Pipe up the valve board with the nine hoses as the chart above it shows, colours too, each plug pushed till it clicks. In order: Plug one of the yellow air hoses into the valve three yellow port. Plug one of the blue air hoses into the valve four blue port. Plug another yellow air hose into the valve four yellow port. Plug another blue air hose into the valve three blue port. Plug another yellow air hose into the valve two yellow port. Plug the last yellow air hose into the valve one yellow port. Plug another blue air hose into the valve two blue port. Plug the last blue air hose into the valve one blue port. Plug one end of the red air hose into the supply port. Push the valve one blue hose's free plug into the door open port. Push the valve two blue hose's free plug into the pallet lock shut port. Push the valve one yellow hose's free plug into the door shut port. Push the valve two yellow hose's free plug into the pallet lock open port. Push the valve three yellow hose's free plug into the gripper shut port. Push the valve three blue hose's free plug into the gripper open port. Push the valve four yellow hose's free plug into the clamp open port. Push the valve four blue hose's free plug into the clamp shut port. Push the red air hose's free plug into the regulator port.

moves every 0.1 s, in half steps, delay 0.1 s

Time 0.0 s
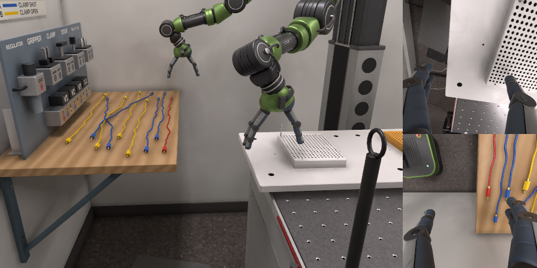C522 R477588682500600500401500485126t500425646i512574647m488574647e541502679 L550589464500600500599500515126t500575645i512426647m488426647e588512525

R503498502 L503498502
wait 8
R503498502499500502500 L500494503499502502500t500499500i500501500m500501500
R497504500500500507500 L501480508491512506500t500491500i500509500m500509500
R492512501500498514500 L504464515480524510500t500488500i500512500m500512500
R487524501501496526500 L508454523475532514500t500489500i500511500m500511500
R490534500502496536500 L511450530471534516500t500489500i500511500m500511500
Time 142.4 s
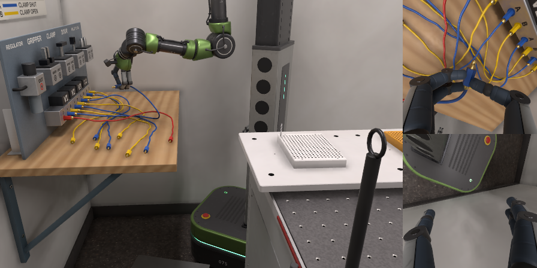C522 R577679696460592502409460493126t500425646i512574647m488574647e595536688 L411583607476596516440473575004t500508626i512487631m488487631e517544609

L421454601516532509500
L422454599516532509500
L422454599516532509500
L422454599515530506500
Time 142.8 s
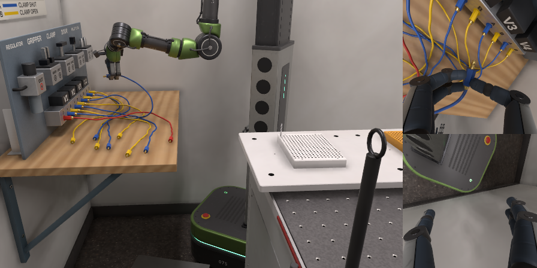C522 R577679696460592502409460493126t500425646i512574647m488574647e595536688 L398576625477593528456464582004t500508626i512487631m488487631e503544606

L424454600515530506500
L424456596515530506500
L432464574513524506500
L441474549508516506500
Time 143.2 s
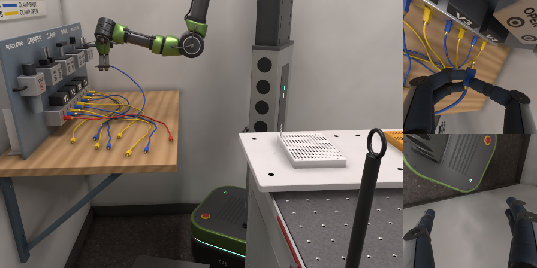C522 R577679696460592502409460493126t500425646i512574647m488574647e595536688 L386569641480590540471456585004t500508626i512487631m488486631e487541607

L463486525
L481492509t500487492i500515491m500514492
Lt500489494i500513492m500512493
hold
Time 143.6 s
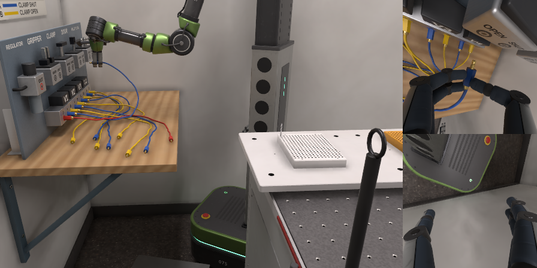C522 R577679696460592502409460493126t500425646i512574647m488574647e595536688 L381567645480589542475454585004t500509626i512487631m488487631e482539607

hold
hold
hold
L481498499
L462496498
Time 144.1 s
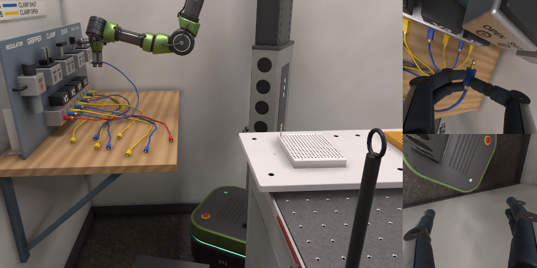C522 R577679696460592502409460493126t500425646i512574647m488574647e595536688 L380567644480589542475454585004t500509626i512487631m488486631e481539607

L451494497502498501500
L455496497
L465498497
L475496497499500502500
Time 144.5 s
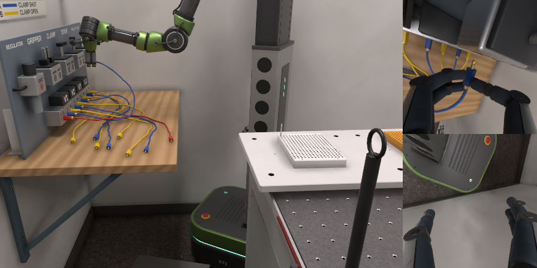C522 R577679696460592502409460493126t500425646i512574647m488574647e595536688 L372567644479588542474453585004t500509626i512487631m488487631e474537607

L480496498
L484496498
L484498498
L483500500t500487492i500515491m500514492
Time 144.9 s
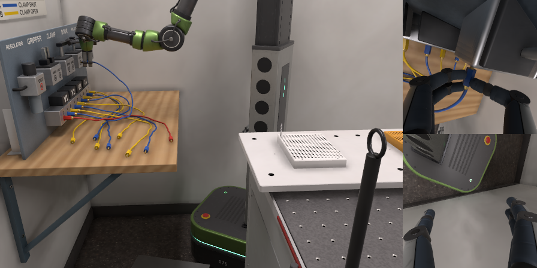C522 R577679696460592502409460493126t500425646i512574647m488574647e595536688 L370567644479588542475454585004t500508626i512487631m488486631e471535607

L480500498t500486490i500516490m500515490
L481500499t500484489i500518489m500517490
L480500498m500517489
L477500498
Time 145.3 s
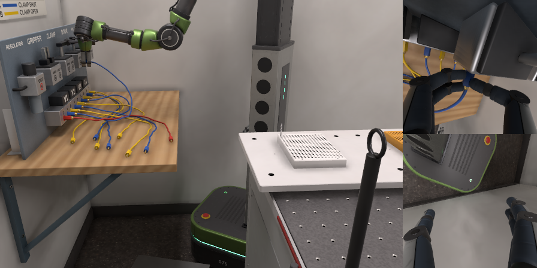C522 R578679696460592502409460493126t500425646i512574647m488574647e595536688 L368567644479588542475454585004t500508626i512487631m488486631e469534607

L475500497
L472500497
L480500498
hold
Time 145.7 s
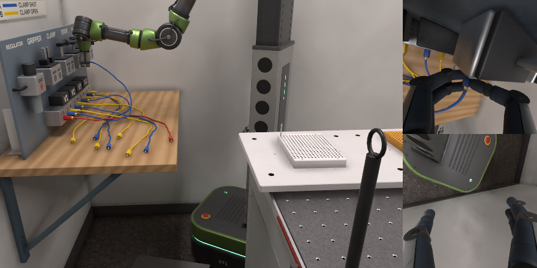C522 R578679696460591502409460493126t500425646i512574647m488574647e595536688 L367567644479588542475454585004t500508625i512486631m488486631e468534607

L487500498
L496500499
L503500500
L508500499
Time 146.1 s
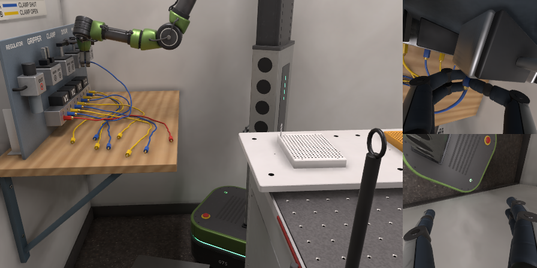C522 R577679696460592502409460493126t500425646i512574647m488574647e595536688 L367567644479588542475454585004t500508626i512487631m488486631e469534607

L510500500
hold
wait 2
L504500501t500487492i500516491m500515491
L502500501t500489493i500514492m500513492
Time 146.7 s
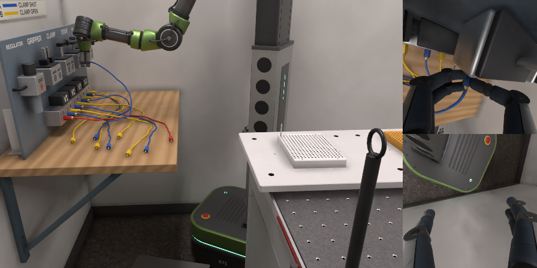C522 R577679696460592502408460493126t500425646i512574647m488574647e594536688 L367567644479588542475454585004t500508626i512487631m488487631e470535607

Lt500493496i500510494m500509494
Lt500502501i500503497m500502497
L502500501t500509503i500497499m500498499
Lt500510503m500497499
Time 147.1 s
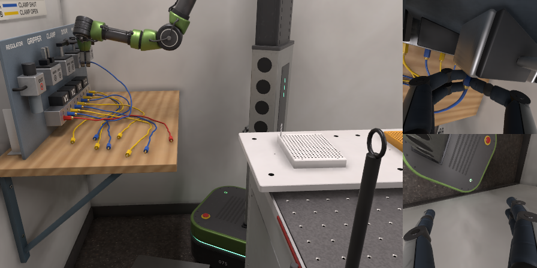C522 R577679696460592502409460493126t500425646i512574647m488574647e595536688 L367567644479588542475454585008t500511626i512486631m488485631e469534607

Lt500509504i500496500
L503496500i500498500m500498499
L510480490t500501501m500499500
L521466478500498500500t500502500i500498500m500497501
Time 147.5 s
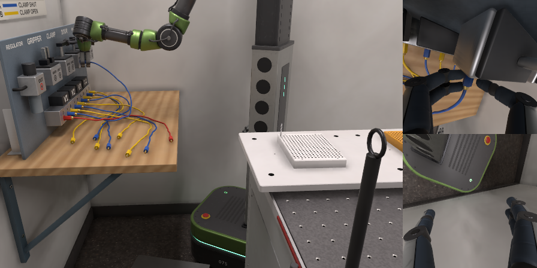C522 R577679696460592502409460493126t500425646i512574647m488574647e595536688 L368566644479588542475454585019t500519630i512483631m488483630e470535607

L546472459497492498500t500501499
L571492442495484497500i500498500m500498500
L592514430492478494500
L605526422492474494500
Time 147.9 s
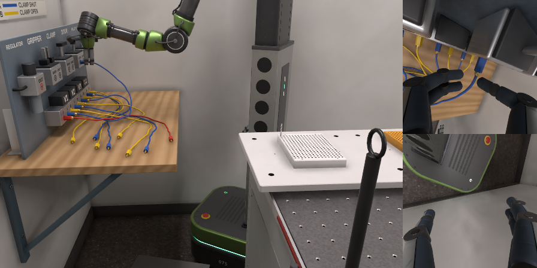C522 R577679696460592502408460493126t500425646i512574647m488574647e595536688 L377564635477590538468456584022t500520629i512481631m488481631e480539605

L609532420490472493500
L610534419490472493500
L604536417490470493500
L600540412489470492500
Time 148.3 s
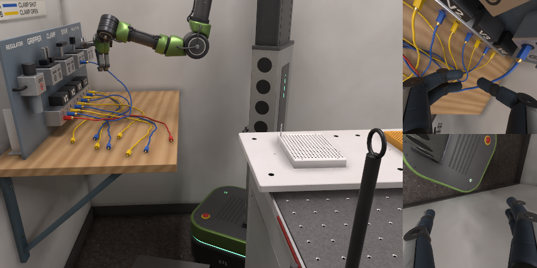C522 R577679696460592502409460493126t500425646i512574647m488574647e595536688 L395570620475592529452462579022t500520629i512481631m488481630e500543605

L593542407489468492500
L587544402487468491500
L579544396487466491500
L571546393487464491500
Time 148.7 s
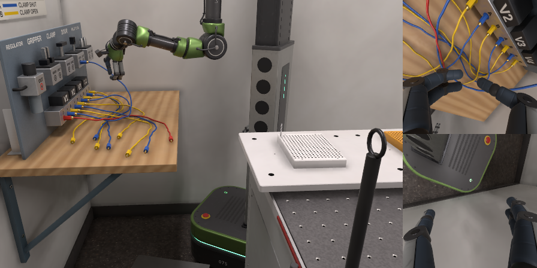C522 R577679696460592502409460493126t500425646i512574647m488574647e595536688 L409577603475595518437469571022t500520629i512481631m488481630e515544609

L566548390487464491500
L565548389487464491500
L563548388485464490500
L563548388485462490500
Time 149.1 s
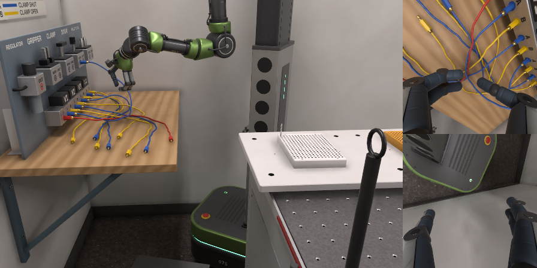C522 R577679696460592502409460493126t500425646i512574647m488574647e595536688 L420585584477597507422477558022t500520629i512481631m488481630e521543613

L563550388485462490500
L564550386485462490500
L564550386485462490500
L561550386487462491500
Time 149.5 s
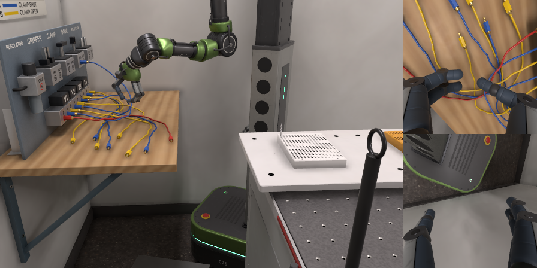C522 R577679696460592502409460493126t500425646i512574647m488574647e595536688 L431593564482598495410486540022t500520629i512481631m488481630e521543617

L561550386485462490500
L561550386485464490500
L562548385485464490500
L561548384485464490500
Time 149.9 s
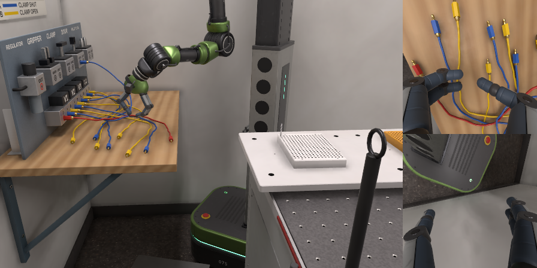C522 R577679696460592502409460493126t500425646i512574647m488574647e595536688 L441602545490598485402493521022t500520629i512481631m488481630e518543617

L560546385487462491500
L558546391487464491500
L547538410489470492500
L535528434490478493500
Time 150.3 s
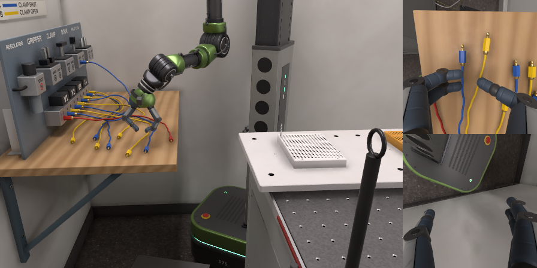C522 R577679696460592502409460493126t500425646i512574647m488574647e595536688 L451610527498597477400498501022t500520629i512481631m488481630e514544612

L519514462
L510506483
hold
hold
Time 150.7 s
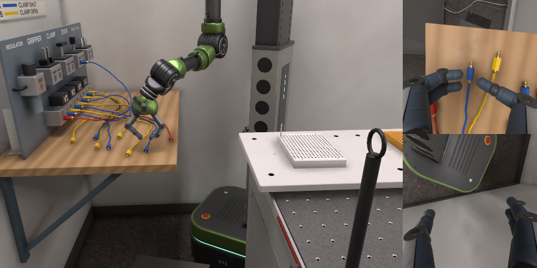C522 R577679696460592502409460493126t500425646i512574647m488574647e595536688 L453612521501597474400500495022t500520629i512481631m488481630e512544610

hold
L498522506500502500500
L497542508500504500500
L499550509500506500500
L498542506
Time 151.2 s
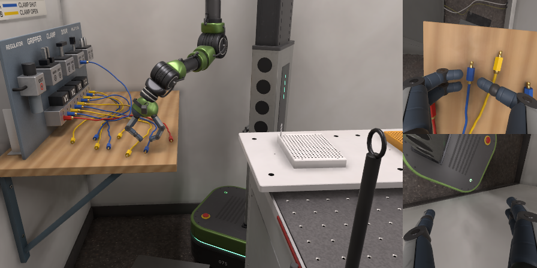C522 R577679696460592502409460493126t500425646i512574647m488574647e595536688 L453616522501597474400500497022t500520629i512481631m488481630e512544610

L499534504
L500528503
L500518503
hold
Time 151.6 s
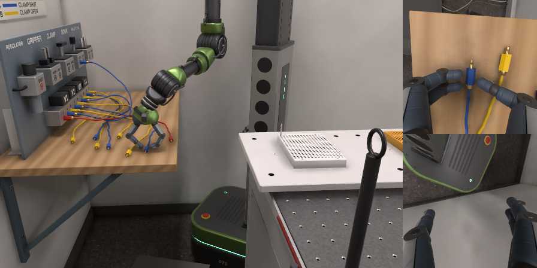C522 R577679696460592502409460493126t500425646i512574647m488574647e595536688 L453622523501597474400500498022t500520629i512481631m488481630e512544609

hold
Lt500496500i500504500m500503501
Lt500495500i500505500m500504501
Li500505500m500504501
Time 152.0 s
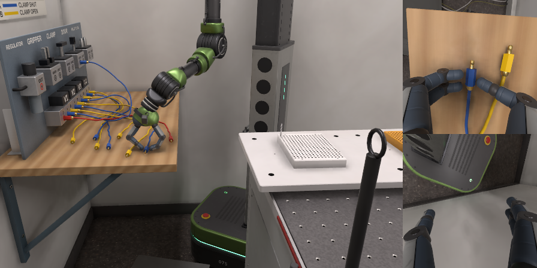C522 R577679696460592502409460493126t500425646i512574647m488574647e595536688 L453622523501597474400500498017t500517629i512483631m488483630e512544609

Lt500495500i500505500m500504501
Lt500495500i500505500m500504501
Lt500495500i500505500m500504501
Lt500500499i500501499m500500501
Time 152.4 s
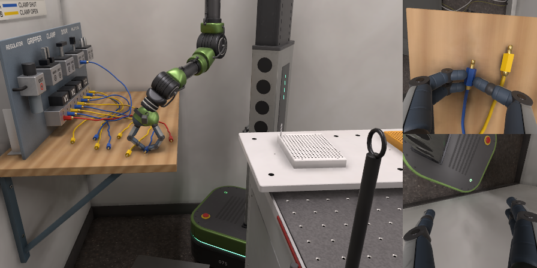C522 R577679696460592502409460493126t500425646i512574647m488574647e595536688 L453622523501597474400500498009t500513630i512488631m488487630e512544609

Lt500491494i500508496m500506497
Lt500483488i500514492m500512493
Lt500479484i500518489m500516491
Lt500481486
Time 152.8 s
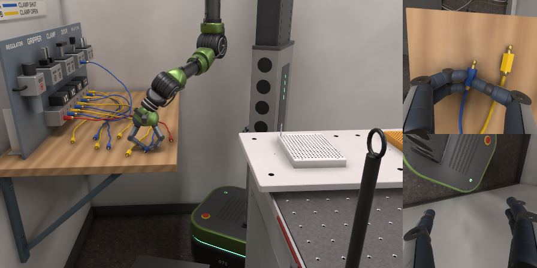C522 R577679696460592502409460493126t500425646i512574647m488574647e595536688 L453622523501597474400500498005t500509626i512488632m488487630e512544609

L500496500t500483488
L500488500
L500472500
L500458500
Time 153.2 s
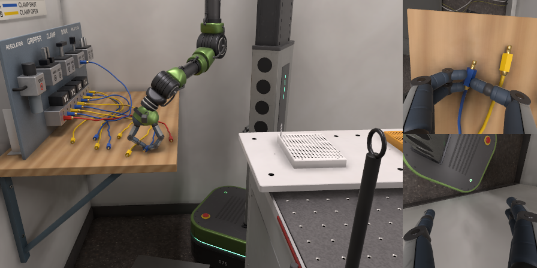C522 R577679696460592502409460493126t500425646i512574647m488574647e595536688 L453620523501597474400500498004t500509626i512488632m488487631e512544609

L502452501
L500454503
L502468501
hold
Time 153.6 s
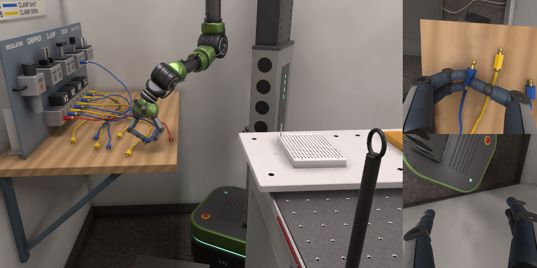C522 R577679696460592502409460493126t500425646i512574647m488574647e595536688 L453613523501597474400500498004t500509626i512488632m488487631e513544611

L500494500
hold
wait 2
L490490527497508498500
L481480555495514497500
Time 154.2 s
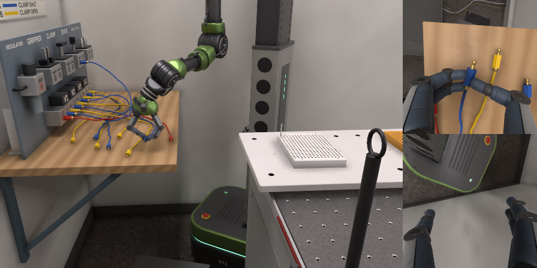C522 R577679696460592502409460493126t500425646i512574647m488574647e595536688 L453612523501597474400500498004t500509626i512488632m488487631e513544611

L467470587495524494500
L461462607495528494500
L457458619493532493500
L456458623493532493500
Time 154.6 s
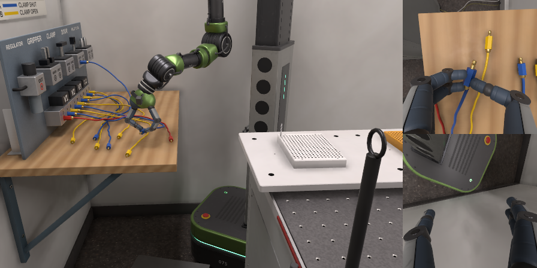C522 R577679696460592502409460493126t500425646i512574647m488574647e595536688 L447607537500596471401504512004t500509626i512488632m488487631e520543618

L456458623494532491500
L456458623496532492500
L455458622496534492500
L455458622496534492500
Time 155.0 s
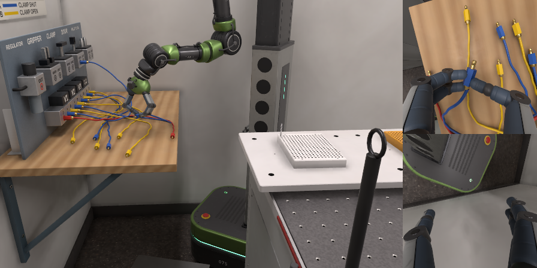C522 R577679696460592502409460493126t500425646i512574647m488574647e595536688 L440600558499594467405510530004t500509626i512488632m488487631e530541619

L455458622494534491500
L455458622494532491500
L453458624494532491500
L453456624496532492500
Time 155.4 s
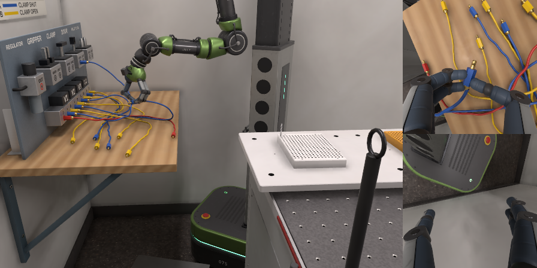C522 R577679696460592502409460493126t500425646i512574647m488574647e595536688 L433593579497593463413516547004t500509626i512488632m488487631e533541612

L453458624496534492500
L455456622496534492500
L455458622494534491500
L453456624494532491500
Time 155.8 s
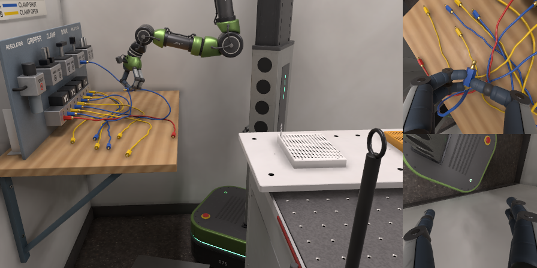C522 R577679696460592502409460493126t500425646i512574647m488574647e595536688 L426586600494591460425522562004t500509626i512488632m488487631e526543606

L453458624494532491500
L453456624496532492500
L455456622496532492500
L455456622495532489500
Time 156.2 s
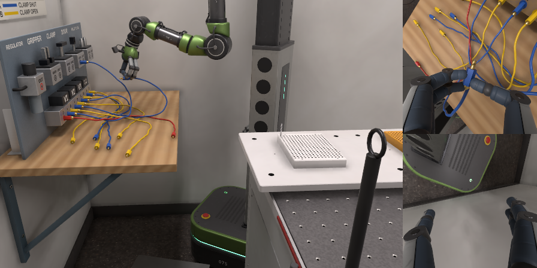C522 R577679696460592502409460493126t500425646i512574647m488574647e595536688 L418578620490590457439529574004t500509626i512488632m488487631e512544607

L455458622495532489500
L452458623494532491500
L449462623496530492500
L447468622496526492500
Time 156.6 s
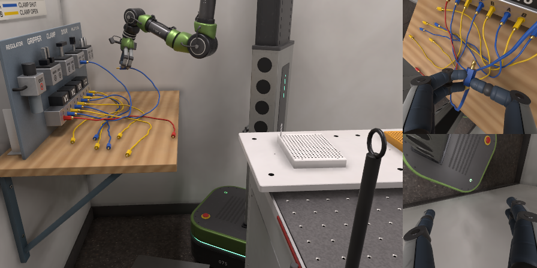C522 R577679696460592502409460493126t500425646i512574647m488574647e595536688 L411571641487589456456535583004t500509626i512488632m488487631e496543615

L443474621497522493500
L441482620498518496500
L437488620500514497500
L434496617
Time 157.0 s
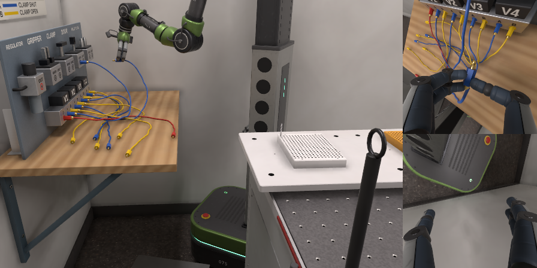C522 R577679696460592502409460493126t500425646i512574647m488574647e595536688 L401567662485588455468538587004t500509626i512488632m488487631e482537628

L432498616501506498500
L430500615500506500500
L430500615500506500500
L432502609
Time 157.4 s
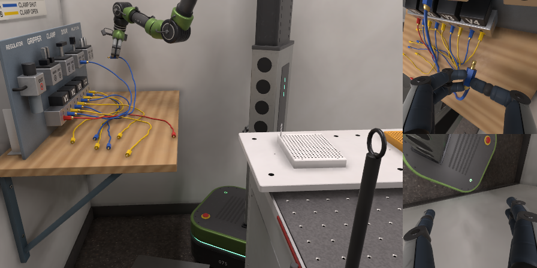C522 R577679696460592502409460493126t500425646i512574647m488574647e595536688 L390568683484588455472540587004t500509626i512488632m488487631e468527642

L437500585502504501500
L446500555
L464498526
hold
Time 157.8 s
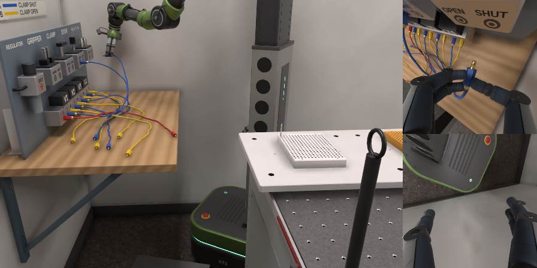C522 R577679697460592502409460493126t500425646i512574647m488574647e595536688 L380568697484588455474540588004t500509626i512488632m488487631e459515651

hold
L500498497
hold
hold
